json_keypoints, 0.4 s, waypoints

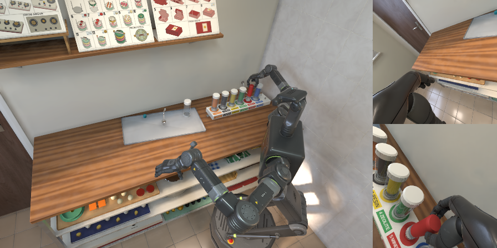R 200 -792 1018, 0 0 -100, 93 -36 0, 31, tips 17 23 124, 24 70 125, 7 68 125, -10 43 56, -22 42 51. L 509 338 1110, 0 0 -100, -100 0 0, 96, tips 15 12 123, 21 -106 124, 4 -106 125, -13 -107 122, -28 -104 102. Base. Camera 267 958 2064, 20 -71 -68, -95 -31 4
{"right": {"points": [200.3, -792.2, 1137.7, 176.1, -783.1, 1017.8, 223.7, -801.3, 1017.6], "thumb": [17.0, 23.2, 124.2], "index": [23.7, 70.4, 125.0], "middle": [6.5, 67.9, 125.3], "ring": [-10.1, 43.0, 55.6], "little": [-21.9, 41.9, 51.1]}, "left": {"points": [509.1, 337.9, 1230.4, 451.0, 338.1, 1110.5, 567.0, 338.1, 1110.4], "thumb": [15.1, 12.0, 123.1], "index": [21.1, -105.7, 124.2], "middle": [4.0, -106.2, 125.3], "ring": [-12.5, -106.9, 121.5], "little": [-28.1, -104.4, 102.2]}, "base": [0.0, 0.0, 0.000]}

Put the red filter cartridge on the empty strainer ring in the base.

{"right": {"points": [198.3, -794.4, 1115.7, 181.5, -788.4, 995.6, 215.8, -801.0, 995.8], "thumb": [18.7, 44.3, 118.1], "index": [21.8, 58.2, 122.0], "middle": [5.8, 58.1, 121.4], "ring": [-10.2, 43.3, 55.3], "little": [-21.4, 41.7, 51.5]}, "left": {"points": [509.7, 337.6, 1230.3, 451.4, 337.7, 1110.5, 567.4, 337.8, 1110.2]}, "base": [0.2, 0.2, 0.000]}
